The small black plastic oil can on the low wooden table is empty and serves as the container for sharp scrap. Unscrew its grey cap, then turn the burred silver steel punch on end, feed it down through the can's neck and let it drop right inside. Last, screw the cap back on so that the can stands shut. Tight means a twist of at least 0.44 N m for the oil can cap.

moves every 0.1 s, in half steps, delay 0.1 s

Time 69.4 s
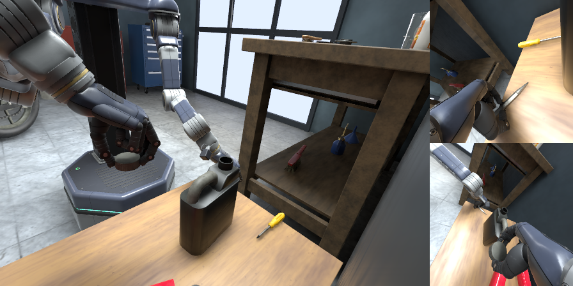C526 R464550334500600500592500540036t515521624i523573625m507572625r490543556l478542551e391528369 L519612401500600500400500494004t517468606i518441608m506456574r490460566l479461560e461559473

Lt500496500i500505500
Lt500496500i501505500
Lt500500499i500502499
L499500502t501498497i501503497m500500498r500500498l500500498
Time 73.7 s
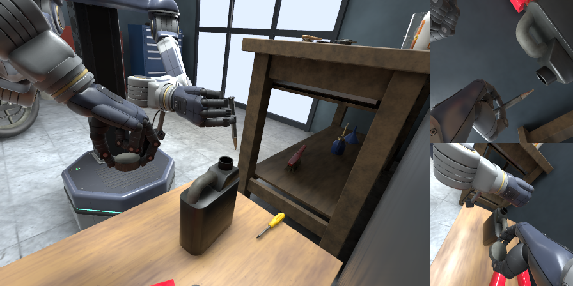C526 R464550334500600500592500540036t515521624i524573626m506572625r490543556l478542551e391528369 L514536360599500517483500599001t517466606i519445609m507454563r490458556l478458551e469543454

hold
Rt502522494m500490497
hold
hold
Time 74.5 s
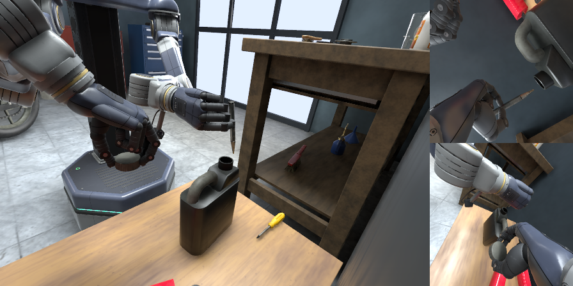C526 R464550334500600500592500540036t515522624i524573625m506572625r490543556l478542551e391528369 L514537360598509516484499599001t517466606i519445609m507454563r490458556l478458551e469543453

L501496503498500525500
L499498502499500519500
L500502500
Rt501521495i499489498m500490497 L501510503
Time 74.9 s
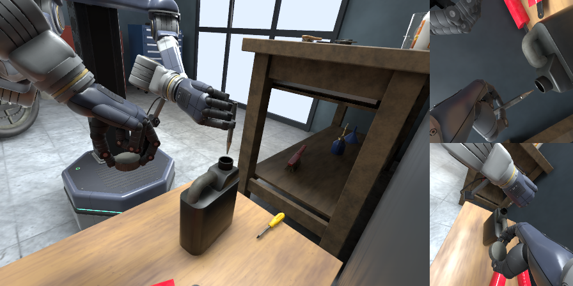C526 R464550334500600500592500540036t515521624i524573625m506572625r490543556l478542551e391528369 L514537360595526516484497599001t517465606i519445609m507454563r490458556l478458551e469541452

Rt501517496i499491498m500492498 L501522503500500500500
L501530503
L499532502
L499532502
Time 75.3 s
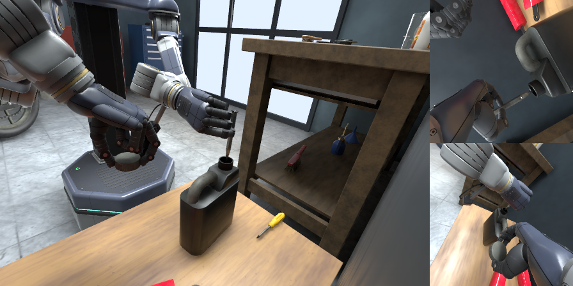C526 R464550334500600500592500540036t515521624i524573625m506572626r490543556l478542551e391528369 L514544360595526516484497599001t517465606i519445609m507454563r490458556l478458551e468543453

Rt501519495i499490498 L499532502
L499530502
Rt501520495i499489498m499491497 L500522504
L500512504
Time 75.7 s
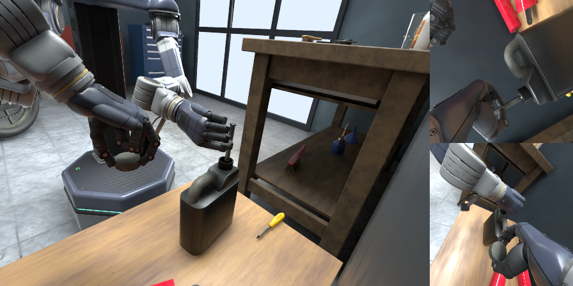C526 R464550334500600500592500540036t515521624i524573625m506572626r490543556l478542551e391528369 L514550360595526516484497599001t517465606i519445609m507454563r490458556l478458551e468544454

Rm500490497 L501504503
hold
hold
L499498502t501496498i501505497
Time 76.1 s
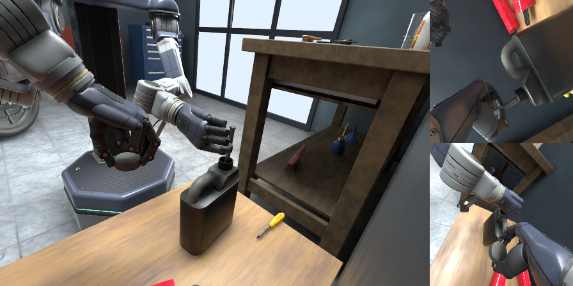C526 R464550334500600500592500540036t515521624i524573625m506572626r490543556l478542551e391528369 L514551360595526516484497599001t517465606i519445609m507454563r490458556l478458551e468544454

Lt500499499i500502499
Lt500501500i500499500
Lt500502500i500498500
Lt500504500i500496500
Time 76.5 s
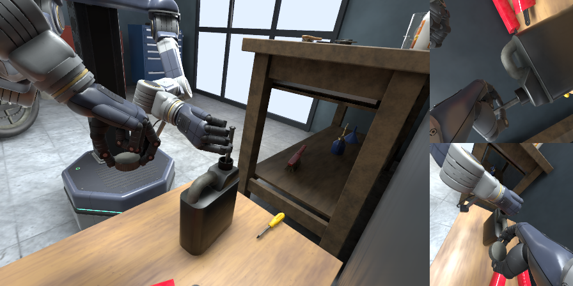C526 R464550334500600500592500540036t515521624i524573625m506572626r490543556l478542551e391528369 L514551360595526516484497599002t518466606i519444609m507454563r490458556l478458551e468544454

Lt500506502i499492500m500501502r500501501l500501501
Lt499514500i498484499m500502506r500503503l501502503
Lt499509499i498487499m500502507r500502506l501502505
Lt499504498i499493499m500501507l500501503
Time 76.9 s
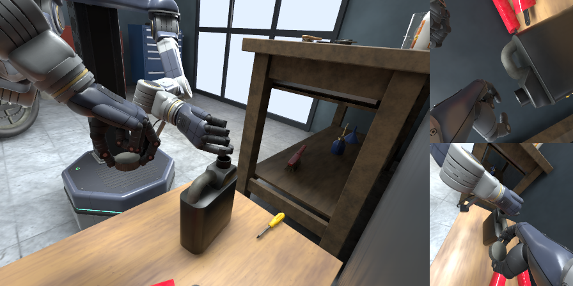C526 R464550334500600500592500540036t515521624i524573625m506572626r490543556l478542551e391528369 L514551360595526516484497599021t517479607i517429608m507457568r490460560l479461554e468544454

Lt500499500m500500505r500500503l500500502
L499498502499500502500m500500504r500500502l500500502
L496490500493498512500r500500502
L491478501485494526500r500500502l500500502
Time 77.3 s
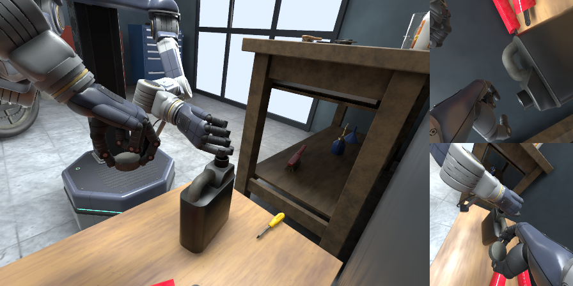C526 R464550334500600500592500540036t515521624i524573625m506572626r490543556l478542551e391528369 L514551360594530516484498599021t517478607i517428607m507457574r490460563l478461557e467544454

L485472505478492536500r500500502
L486472512473492543500r500500502l500500502
L500486520472490547500
L515504526471490549500l501500501
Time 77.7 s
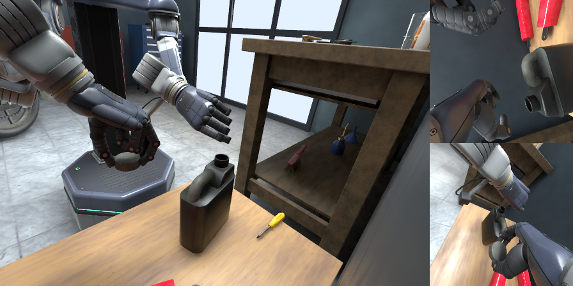C526 R464550334500600500592500540036t515521624i524573625m506572626r490543556l478542551e391528369 L511547362579560513476511596021t517478607i517428607m507457574r490460566l478461559e467544454

Rt502520495 L520514526471490549500
L522516525472490547500
L523518523472492547500
L525520523472492547500
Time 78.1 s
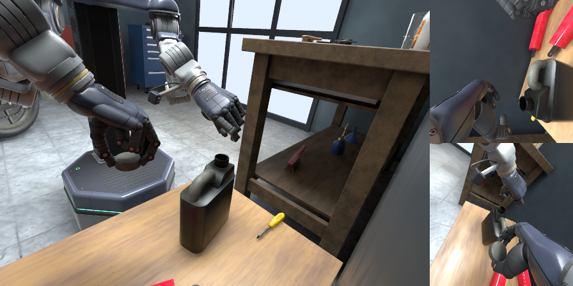C526 R464550334500600500592500540036t516521624i524573625m506572626r490543556l478542551e391528369 L515552366550586501463521591020t517478607i517428607m507457574r490460566l479461559e468548458

L524520525471490549500
L526520526471490549500
L526520526472490547500
L524520525472490547500
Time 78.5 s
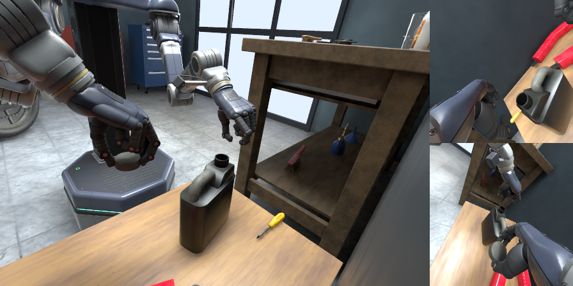C526 R464550334500600500592500540036t516521624i524573625m506572626r490543556l478542551e391528369 L519557371517597482448524582020t517478607i517428607m507457574r490460566l479461559e469551463

L524524525472490547500
L524524525472492547500
L522526525472492547500
L522528525471490549500
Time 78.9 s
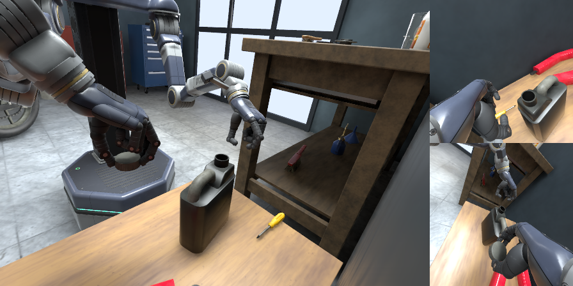C526 R464550334500600500592500540036t516521624i524573625m506572626r490543556l478542551e391528369 L523562375487592464436520574020t517478607i517428607m507457574r490460566l479461559e469554467

L519530521471490549500
L515532515472492547500
L507536505472492547500
L497534497472490545500
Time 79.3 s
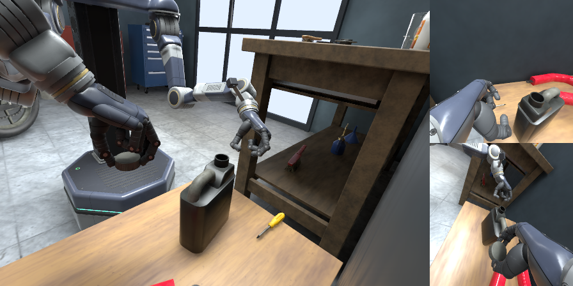C526 R464550334500600500592500540036t516521624i524573625m506572626r490543556l478542551e391528369 L526569377457568441425508565020t517478607i517428607m507457574r490460566l479461559e469556471

L492524492478492536500
L490514492485494526500
L495506496492496514500
hold
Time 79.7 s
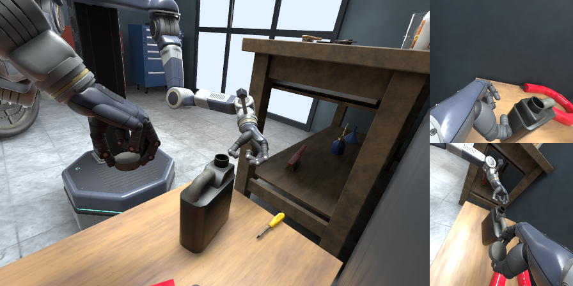C526 R464550334500600500592500540036t516521624i524573625m506572626r490543556l478542551e391528369 L524573375447550432421500561020t517478607i517428607m507457574r490460566l479461559e468557472

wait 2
Lt500500501i500499502m500500501
Lt501505508i500493511m499499512r500501505l500501501
Lt502517516i501480517m498488532r499498527l501503514
Lt500528515i502474513m498460546r496472550l499491538
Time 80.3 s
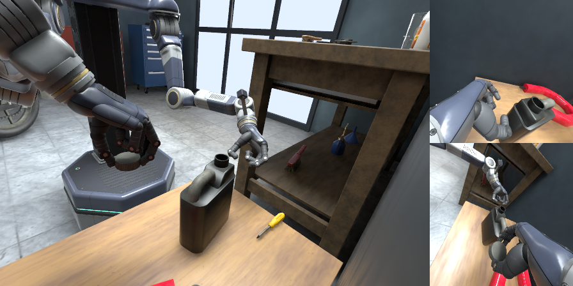C526 R464550334500600500592500540036t516521624i524573625m506572626r490543556l478542551e391528369 L524573375447550432421500561027t518481612i516422616m506457582r490461570l479462561e468557472

Lt499527507i504480505m498441536r497440547l493458546
Lt497517500m500458516r499443525l491438527
Li503494499m500477501r501467505l495450504
Lm500490499r501486498l499474493
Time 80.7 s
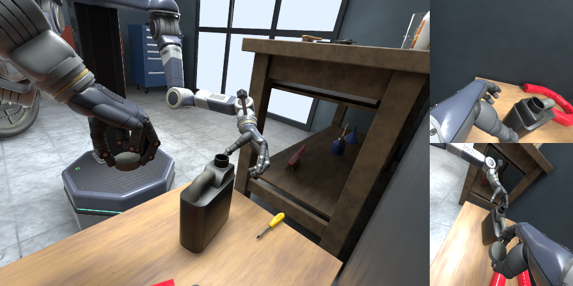C526 R464550334500600500592500540036t516521624i524573625m506572626r490543556l478542551e391528369 L524573375447551432421500561094t517510624i520398625m504404626r487409623l473423610e468557472

Lr500492499l501490495
Ll500495497
L493500501l500498499
L477504508500496500500
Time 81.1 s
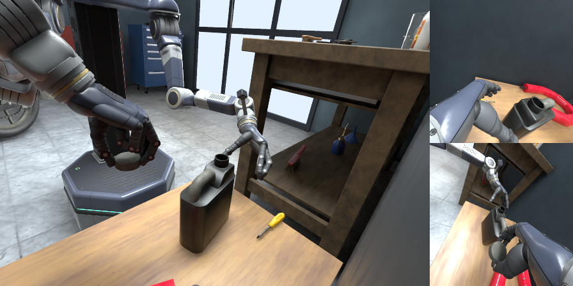C526 R464550334500600500592500540036t516521624i524573625m506572626r490543556l478542551e391528369 L524573375447551432421500561096t515512623i521394624m504394625r488394622l472396602e467557472

L461510505500492500500
L455524483497490501500
L458532461498490499500
L469530461500490500500
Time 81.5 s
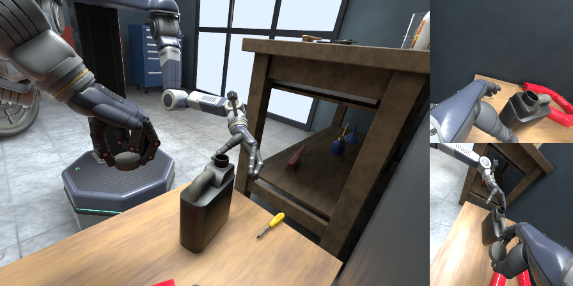C526 R464550334500600500592500540036t516521624i524573625m506572626r490543556l478542551e391528369 L516577373451550428417500556096t515512623i521394624m504394625r488394622l472396602e460561475

L477520471500492500500
L483516478
L488512482
L492508488
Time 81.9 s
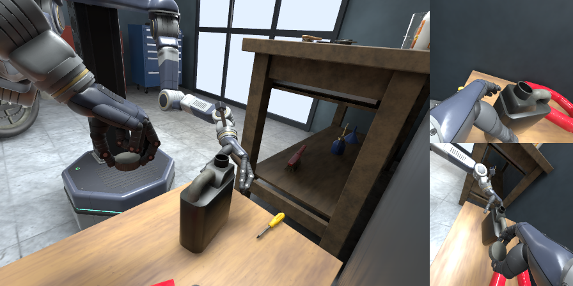C526 R464550334500600500592500540036t516521624i524573625m506572626r490543556l478542551e391528369 L512581367455550426415500552096t515512623i521394624m504394625r488394622l472396602e458561475

L496502494
hold
hold
L499498502t500499500i500502500m500502500r500501500l500501501
Lt500491501i500510501m500511500r500510500l500507504
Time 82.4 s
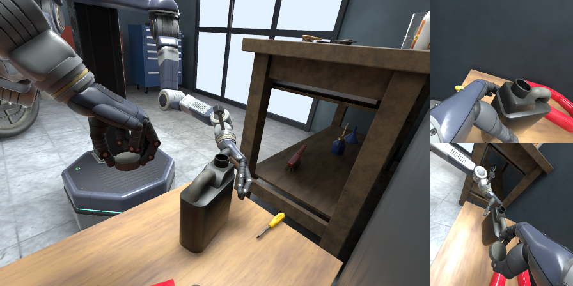C526 R464550334500600500592500540036t516521624i524573625m506572626r490543556l478542551e391528369 L511583365455550426415500552096t515512623i521394624m504394625r488394622l472396602e458560474

Lt499484501i500514501m500513500r500511500l500508504
Lt499485500i500514500m500512500r500511499l500510504
Lt500487500i500513500m500512500r500511500l500509503
Lt500488500i500513500m500512500r500512500l500509502
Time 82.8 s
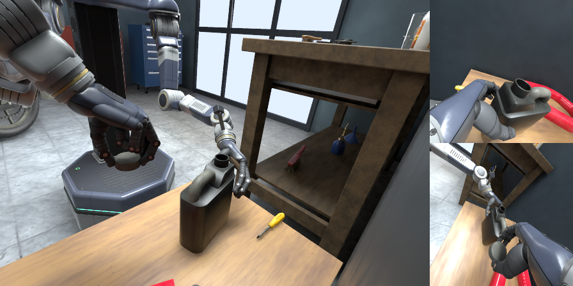C526 R464550334500600500592500540036t516521624i524573625m506572626r490543556l478542551e391528369 L511583365455550426415500552071t515496624i521411625m504408625r488407621l472407607e458560474

Lt500496500i500502500m500508500l500507501
Lt501478499i499510500m500502500r500502500
Lt502460493i499517499m500504499r500503500
Lt504450487i499523497m500508498r500505500
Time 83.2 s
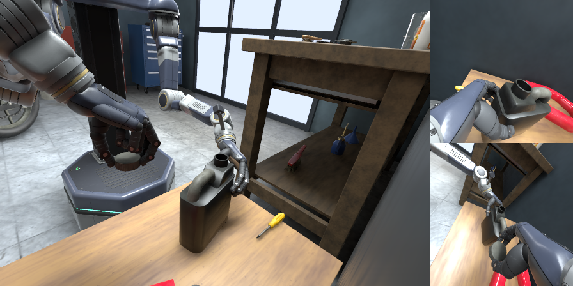C526 R464550334500600500592500540036t516521624i524573625m506572626r490543556l478542551e391528369 L511583365455550426415500552066t515495624i521414625m504414625r488414622l472415609e458560474

Lt503453488i499525497m500511498
L500504500i500527496m501513498l500501500
L500508500
L499512502
